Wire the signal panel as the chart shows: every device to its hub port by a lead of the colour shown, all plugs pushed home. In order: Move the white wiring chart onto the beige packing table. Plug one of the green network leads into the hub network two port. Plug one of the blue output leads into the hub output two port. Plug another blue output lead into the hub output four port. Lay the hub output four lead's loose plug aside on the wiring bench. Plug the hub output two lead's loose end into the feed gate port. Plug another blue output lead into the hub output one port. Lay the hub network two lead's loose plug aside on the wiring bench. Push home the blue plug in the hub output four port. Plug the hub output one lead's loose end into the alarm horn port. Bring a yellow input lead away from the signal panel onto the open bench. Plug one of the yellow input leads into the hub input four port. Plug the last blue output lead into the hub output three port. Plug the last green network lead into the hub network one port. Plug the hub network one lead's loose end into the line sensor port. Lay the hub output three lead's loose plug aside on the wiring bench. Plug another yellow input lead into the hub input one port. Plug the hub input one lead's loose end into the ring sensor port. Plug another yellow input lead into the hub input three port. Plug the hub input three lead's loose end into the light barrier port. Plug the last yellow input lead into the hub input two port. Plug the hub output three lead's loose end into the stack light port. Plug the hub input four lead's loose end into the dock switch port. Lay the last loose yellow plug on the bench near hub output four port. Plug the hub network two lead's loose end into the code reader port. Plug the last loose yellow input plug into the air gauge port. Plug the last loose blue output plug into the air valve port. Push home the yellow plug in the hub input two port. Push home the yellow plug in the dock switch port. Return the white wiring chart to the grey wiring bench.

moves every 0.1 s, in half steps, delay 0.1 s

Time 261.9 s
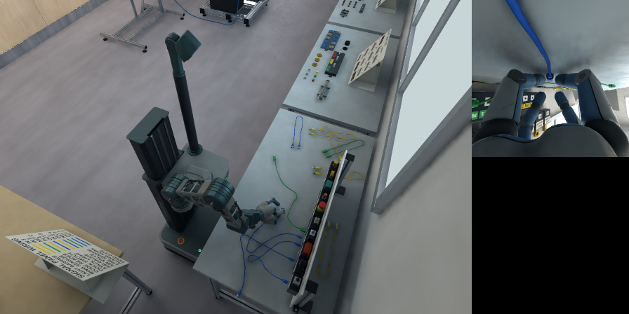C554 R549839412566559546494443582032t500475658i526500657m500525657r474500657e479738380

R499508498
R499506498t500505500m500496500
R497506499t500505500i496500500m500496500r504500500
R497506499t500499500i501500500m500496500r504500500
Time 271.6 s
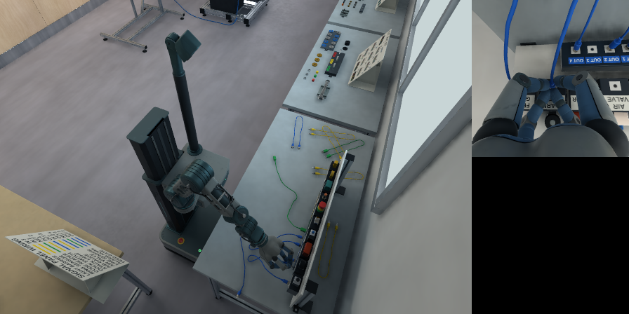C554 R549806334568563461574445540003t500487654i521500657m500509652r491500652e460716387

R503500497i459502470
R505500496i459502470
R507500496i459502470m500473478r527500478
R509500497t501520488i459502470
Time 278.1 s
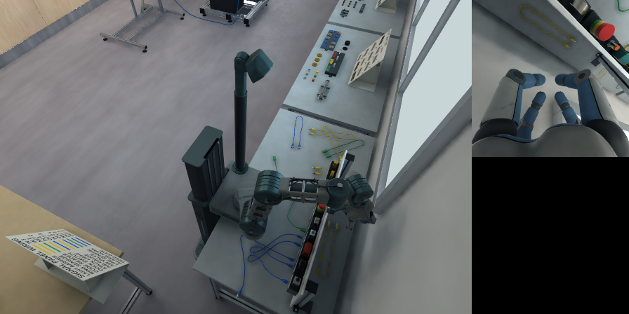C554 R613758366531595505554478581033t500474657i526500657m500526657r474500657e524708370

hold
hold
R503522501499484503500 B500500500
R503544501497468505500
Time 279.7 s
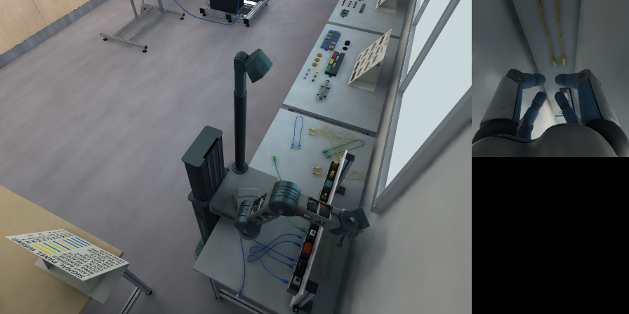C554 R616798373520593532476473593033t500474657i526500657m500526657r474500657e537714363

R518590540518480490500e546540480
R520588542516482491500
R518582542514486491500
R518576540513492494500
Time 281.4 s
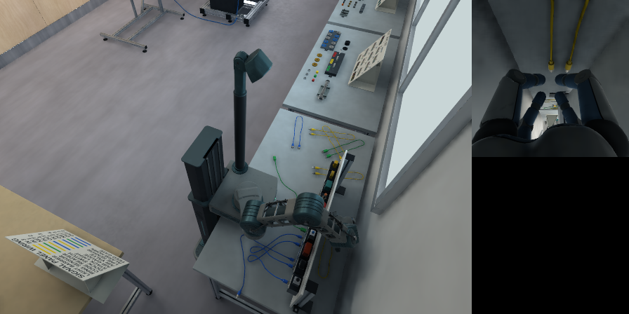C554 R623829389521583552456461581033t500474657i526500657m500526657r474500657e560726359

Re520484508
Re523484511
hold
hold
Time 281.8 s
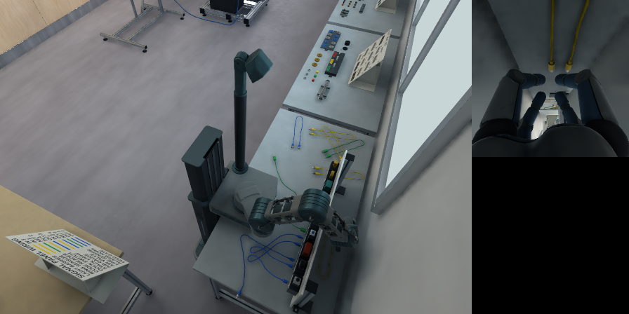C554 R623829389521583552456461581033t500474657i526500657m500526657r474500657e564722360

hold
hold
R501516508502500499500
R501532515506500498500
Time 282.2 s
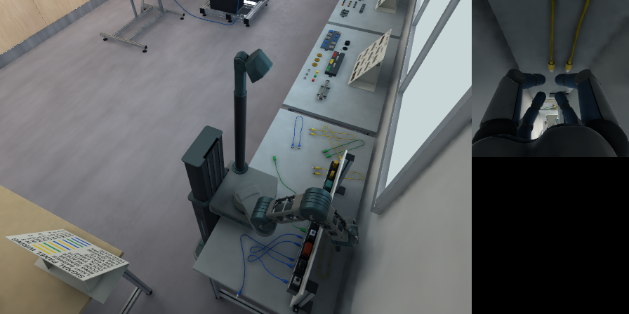C554 R623829389521583552456461581033t500474657i526500657m500526657r474500657e565722361

R503540514506500500500
R503536509504500499500
R500530506
R499524504502500499500
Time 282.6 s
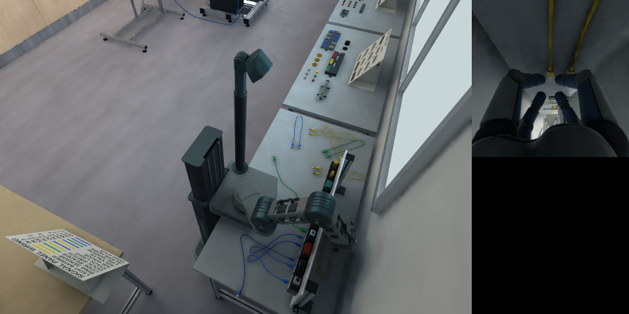C554 R623836392521581555455458579033t500474657i526500657m500526657r474500657e570727359

R501514502
R500508500t500504500i495500500m500495500r505500500
R497506499
R499506496t500504500i495500500m500495500r505500500
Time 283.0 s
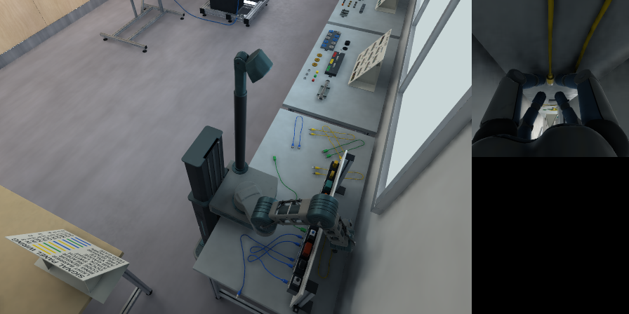C554 R623840392521580555455458579031t500475657i525500657m500525657r475500657e572729358

R499506496t500504500i495500500m500495500r505500500
R499506496t500499500i499500499m500498499r502500499
Rt500502499i495500497m500495497r505500497
R499506498i494500497m500494497r506500497
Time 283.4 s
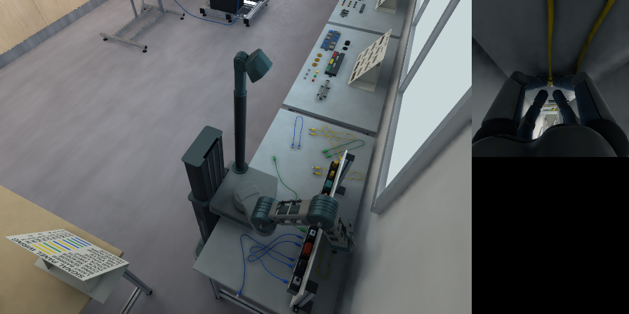C554 R623840392522580555455458579021t500480657i519500657m500519657r481500657e572729358

Rt500503499
hold
hold
R497502499
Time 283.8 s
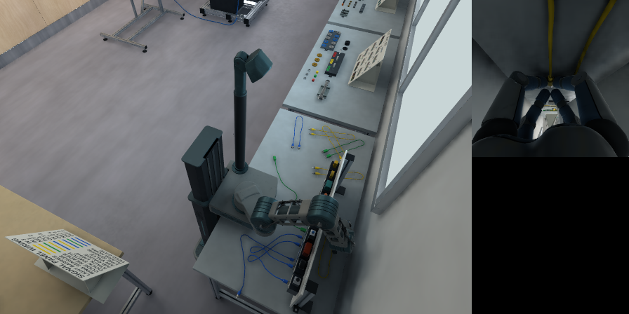C554 R623841391522580555455458579014t500481656i519500656m500514654r486500655e572730358

R499498498
R499482498498500501500
R498462494496502501500t500502499i495500498m500501500r499500500
R493440485494504502500t500501500i497500499m500503501r497500501
R490432476493504504500
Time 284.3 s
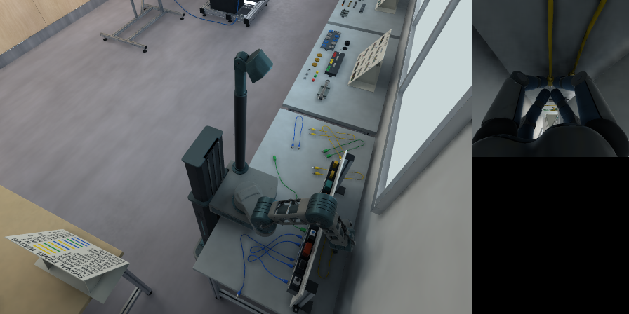C554 R623837391522581554456459580015t500480656i519500657m500514654r486500654e570727359

R494454481
Ri497500499
R502500499500500500500
hold
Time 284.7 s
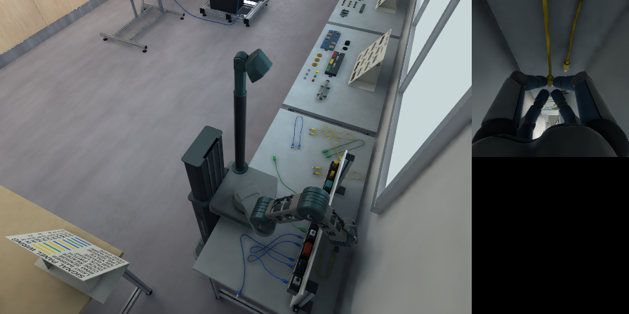C554 R621827387521583551458461582018t500479657i519500657m500516655r484500655e563721361

Ri497500499r501500500
Rm500499500
Rt500498501i502500501m500504502r496500502
Rt500501500i498500500m500499500r501500500
Rt500503499i497500499m500497499r502500499
Ri495500498m500495498r505500498
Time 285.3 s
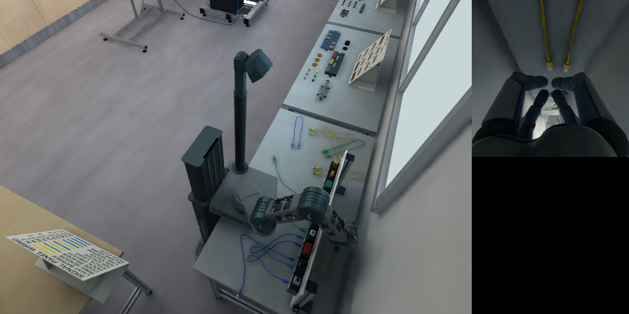C554 R621827387521583551458461582018t500480657i516500656m500517656r483500656e563721361

Rt500498500i503500501m500503501r497500501
R501506502504500499500t500498501i503500501m500503501r497500501
R501522504513496496500t500496501i506500502m500506502r494500502
R503536503520494491500t500495501i508500502m500507502r493500502
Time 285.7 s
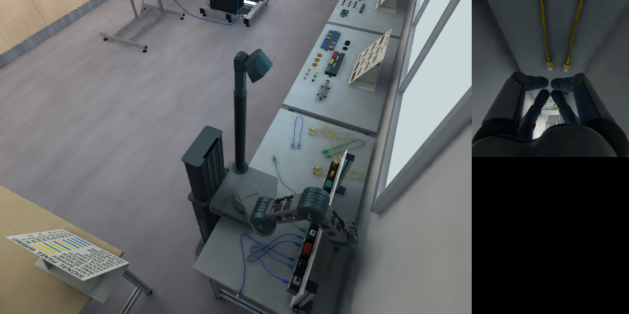C554 R621828388522583552458460581017t500481656i515500656m500517656r483500656e563721360

R505542503524492490500t500494500i509500501m500508501r492500501
R503538503522492490500t500495501i507500501
R501534502515496493500m500504500
R500526500i502500500
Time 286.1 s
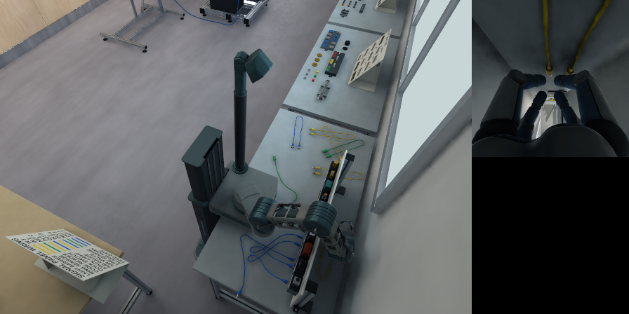C554 R622836389523572565451451572030t500475657i524500657m500524657r476500657e570732351

R500516500
R500508500t500506500i495500500m500496501r504500501
R499506498m500496500r504500500
R497506499t500506500i495500500m500495500r505500500
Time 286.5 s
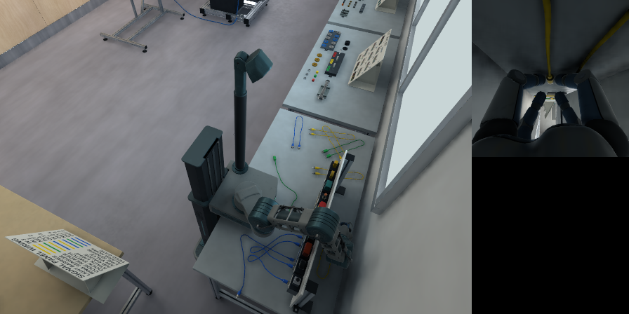C554 R622839389524570567450450570031t500475658i525500658m500525657r475500657e572736349

R499506496t500505500i495500500m500494500r506500500
R499506496i501500500
R499506498t500503498i496500498m500497498r503500498
Rt500505496i493500496m500495496r505500496
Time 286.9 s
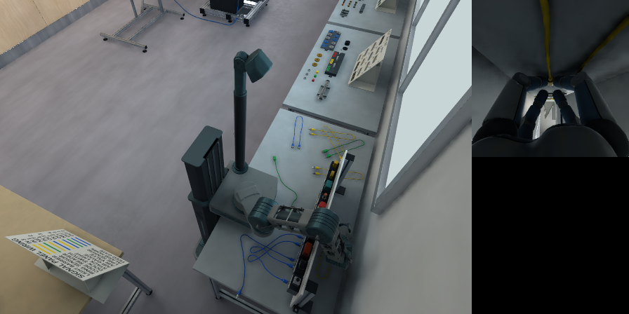C554 R622840388524570567450450570019t500481658i520500658m500519658r481500658e572737348

Rt500505497
Rm500497498r503500498
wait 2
R499502498
R499500498
R499498498
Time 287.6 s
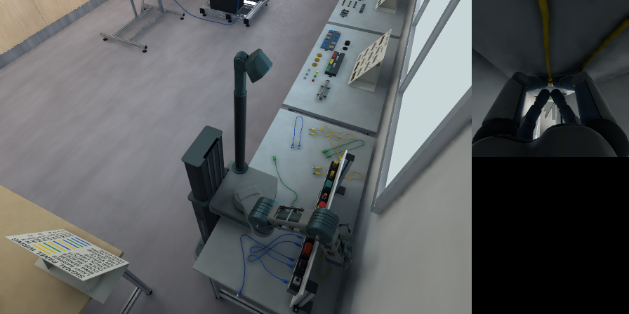C554 R622840388524570567450450570014t500482657i519500657m500514654r486500654e572737348

R500494500
R500484500498500501500t500503498i495500498m500502501r498500501
R497472499t500502499i496500499m500503502r497500502
R497454497494502502500
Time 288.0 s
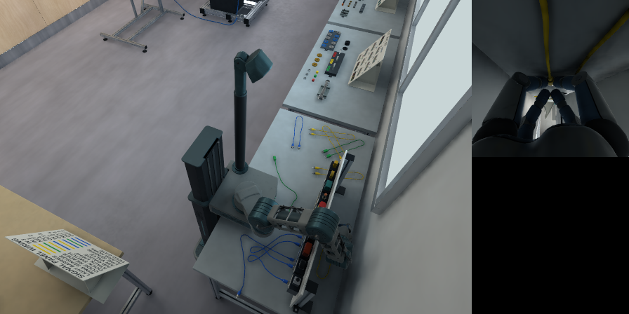C554 R622839388524571567450450571014t500481657i520500657m500514654r486500654e571735349

R496438493491504505500t500503499m500502501
R492420488487508506500r499500500
R490416484484510508500
R494444487i495500498m500499500
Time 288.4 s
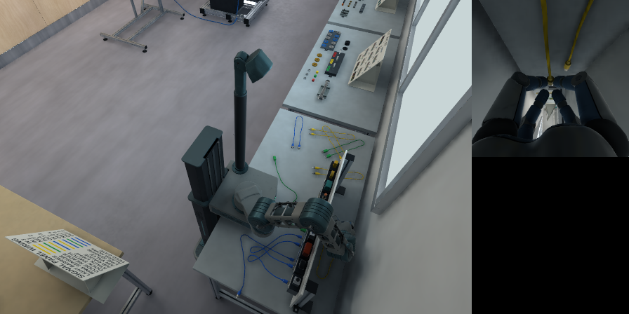C554 R621826386524575561454454576017t500481657i520500657m500517656r483500656e563724354

Rt500504498i494500497m500498499r501500499
Ri493500497r502500499
R500500500t500503499i495500498m500501500r499500500
hold
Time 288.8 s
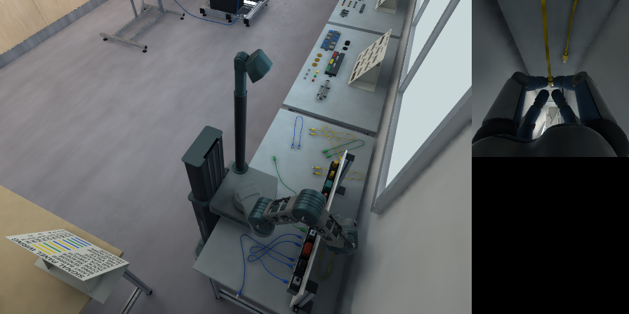C554 R620819384524579557457456579015t500482657i520500657m500516655r484500655e558719358

hold
hold
R493464485489506504500
R485426469480514509500
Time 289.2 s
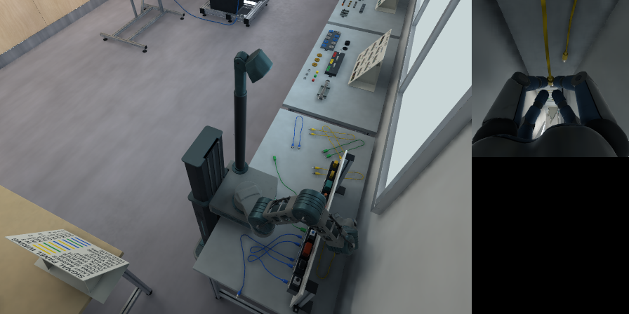C554 R620819385524579557457456579017t500481657i520500657m500517655r483500655e558719358

R480410460477518512500
R482414458475522515500
R484418459476524516500m500499500r501500500
R484418465478524516500t500504498i494500497m500498499r502500499
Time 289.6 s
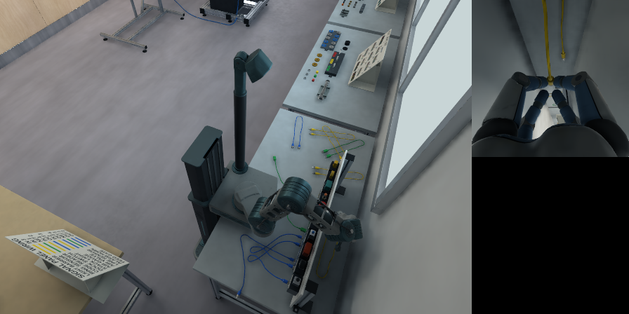C554 R617803376524588540471467590017t500481657i520500657m500517656r482500655e543711366

R489422472482528515500i493500497r503500499
R492430477487534513500t500505498i492500497m500497499r503500499
R494434483489536510500
R496434489491536509500
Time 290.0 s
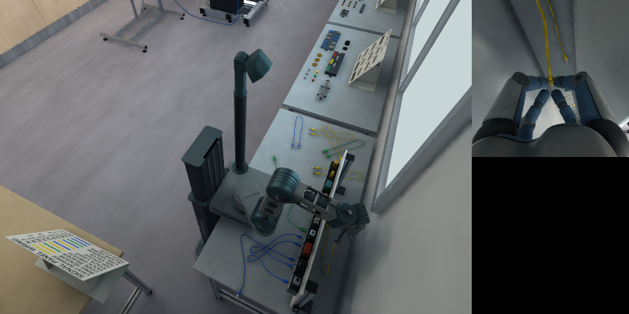C554 R614786369521595523494477597015t500482657i520500657m500515655r485500654e535708373

R497438492494536506500
R498442494498536501500
R496446495501536497500
R497448497503536497500
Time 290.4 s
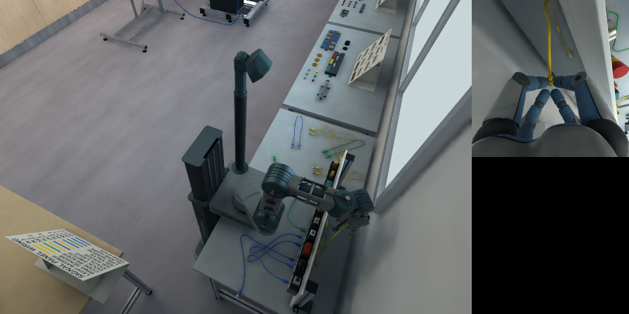C554 R613773367523597513521482596013t500482657i520500657m500514654r486500654e531708377

R499450498503536497500
R499448498503536495500
R496448499501534491500
R494446500501532485500
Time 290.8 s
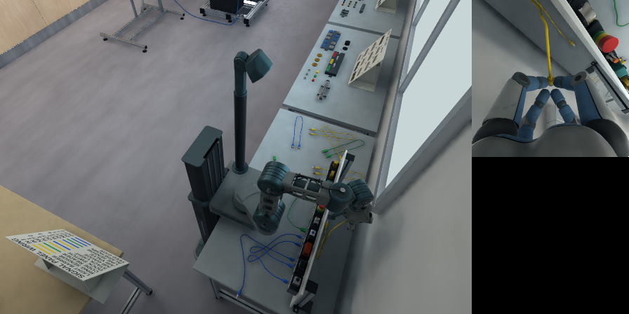C554 R613762366529595508546479586013t500482657i520500657m500514654r486500654e528708379

R494446500501530478500
R493446498502526474500
R491446499501524472500
R492446501499524473500t500503498i494500497m500501500r499500500
